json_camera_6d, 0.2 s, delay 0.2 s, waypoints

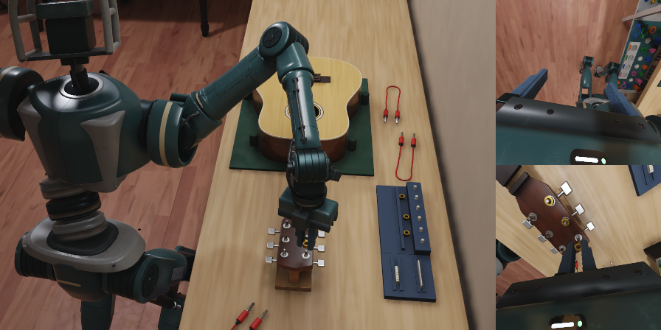R 122 161 1321, 2 76 65, 88 29 -37, 13. L -572 -406 1700, 2 76 65, 96 16 -23, 110. Base. Camera 1119, -2 -76 -65
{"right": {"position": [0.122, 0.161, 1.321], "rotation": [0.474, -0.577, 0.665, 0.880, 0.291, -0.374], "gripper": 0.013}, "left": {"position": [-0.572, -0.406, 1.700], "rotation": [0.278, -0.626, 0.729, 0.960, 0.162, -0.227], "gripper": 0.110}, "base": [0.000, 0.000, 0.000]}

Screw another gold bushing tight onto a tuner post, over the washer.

{"right": {"position": [0.122, 0.167, 1.326], "rotation": [0.475, -0.576, 0.665, 0.880, 0.291, -0.376], "gripper": 0.000}, "left": {"position": [-0.572, -0.406, 1.700], "rotation": [0.277, -0.626, 0.729, 0.960, 0.162, -0.227], "gripper": 0.110}, "base": [0.000, 0.000, 0.000]}
